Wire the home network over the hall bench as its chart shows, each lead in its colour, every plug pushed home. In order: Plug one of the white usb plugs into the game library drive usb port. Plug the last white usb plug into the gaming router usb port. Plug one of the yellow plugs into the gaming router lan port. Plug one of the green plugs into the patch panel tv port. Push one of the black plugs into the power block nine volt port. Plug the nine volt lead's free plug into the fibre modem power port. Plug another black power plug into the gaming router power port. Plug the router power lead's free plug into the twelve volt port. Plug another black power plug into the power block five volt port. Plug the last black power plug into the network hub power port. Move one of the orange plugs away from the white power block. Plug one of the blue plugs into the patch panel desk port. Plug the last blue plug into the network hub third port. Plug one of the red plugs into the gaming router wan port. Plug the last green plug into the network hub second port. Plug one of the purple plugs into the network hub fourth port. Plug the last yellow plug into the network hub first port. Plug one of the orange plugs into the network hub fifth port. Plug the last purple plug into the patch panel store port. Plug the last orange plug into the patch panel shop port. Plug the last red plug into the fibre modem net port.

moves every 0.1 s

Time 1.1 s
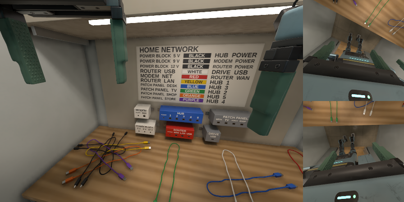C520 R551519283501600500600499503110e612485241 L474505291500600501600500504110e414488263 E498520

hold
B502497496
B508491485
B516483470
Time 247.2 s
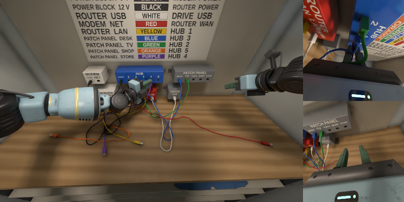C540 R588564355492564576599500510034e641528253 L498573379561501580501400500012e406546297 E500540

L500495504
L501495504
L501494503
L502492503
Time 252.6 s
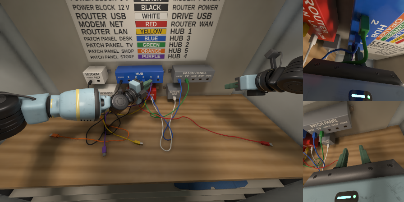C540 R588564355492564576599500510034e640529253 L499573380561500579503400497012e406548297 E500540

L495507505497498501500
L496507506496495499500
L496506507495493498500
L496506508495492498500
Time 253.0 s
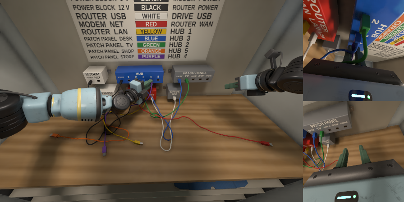C540 R588564356492564576599500510034e640529253 L499573380557501582501400500012e407547298 E500540

L496507508
L495507509498500500500
L493506509498506500500
L493506509498507500500
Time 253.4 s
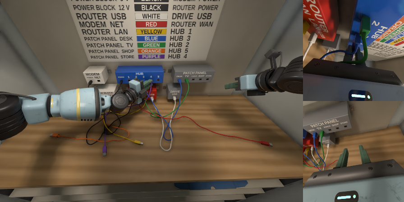C540 R588564356492564576599500510034e640529253 L499573380562501578501400500012e406548297 E500540

L493506510498506500500
L494507511
L495506511497496500500
L496507511497492500500
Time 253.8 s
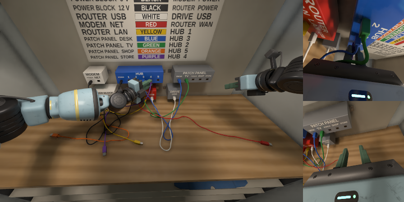C540 R588564356492564577599500510034e640529254 L499573380563501578500400501012e404550297 E500540

hold
L495507511498497501500
L495507511
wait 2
L495507510
L495506508
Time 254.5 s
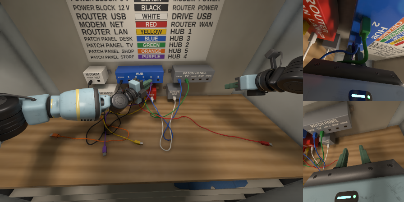C540 R588564356492564577599500510034e640529254 L499573380562500579500400500012e405549297 E500540

hold
L495505509
L495505510
L495505511
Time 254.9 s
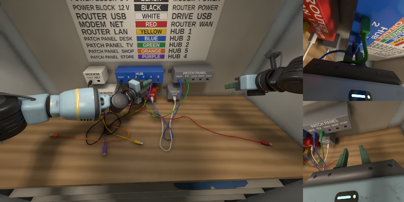C540 R588564356492564576599500510034e640529253 L499573380562501579500400501012e405548297 E500540

L495505513
L495505514
hold
hold
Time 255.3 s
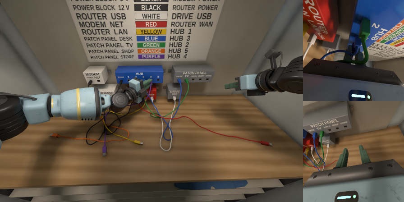C540 R588564356492564577599500510034e640528253 L499573381561501579500400501012e406549297 E500540

hold
hold
L495505507
L495505504
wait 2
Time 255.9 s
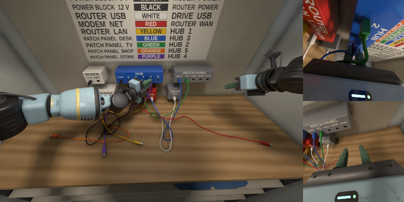C540 R588564355492564576599500510034e640528253 L499573381561501580500400501012e406548297 E500540

hold
L499501501500500500500
hold
hold
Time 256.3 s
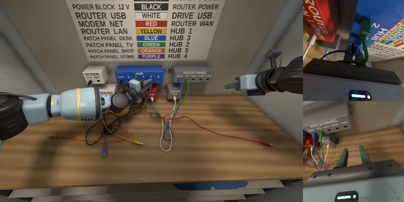C540 R588564355492564576599500510034e640528253 L499573381560500580500400501012e406548297 E500540

hold
L500500500500500500500
hold
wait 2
L500500500500500500500
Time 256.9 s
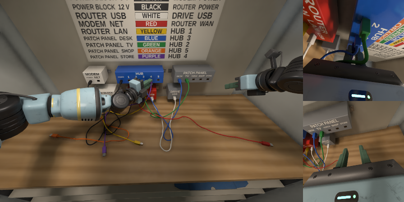C540 R588564355492564576599500510034e640528253 L499573381560500580500400500012e406548297 E500540

hold
hold
hold
L500500500500500500514
hold
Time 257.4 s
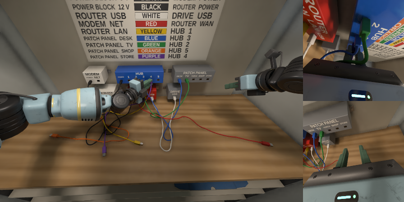C540 R588564355492564576599500510034e640528253 L499573381559500581500400500013e406548297 E500540

L500500500500501500500
hold
L498502500
L487503491498500501500
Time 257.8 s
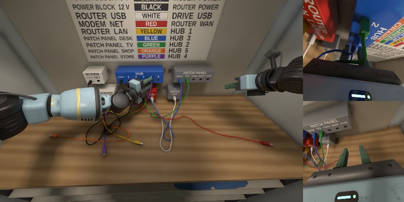C540 R588564355492564576599500510034e641528253 L499572381560500580500400500026e406548297 E500540

L476504483
L482502489
L497499499500502500500
L500487490500507502500
